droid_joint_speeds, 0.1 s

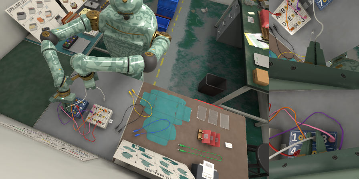R joints 102 36 -104 87 -128 59 -150, 670 -177 70, 53 15 -83, 26 -97 -1, 10. L joints 122 2 -96 69 -106 114 -21, 521 -30 240, 0 0 -100, -77 -64 0, 2. Torso joints 255. Base. Camera 761 273 875, -44 -11 -89, -36 93 6

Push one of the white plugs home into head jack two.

[0.04, 0.01, 0.00, 0.03, 0.01, 0.04, -0.01, 1.00, 0.00, 0.01, 0.01, 0.02, 0.00, 0.00, 0.02, 1.00, 0.001, 0.000, 0.000, 0.00]
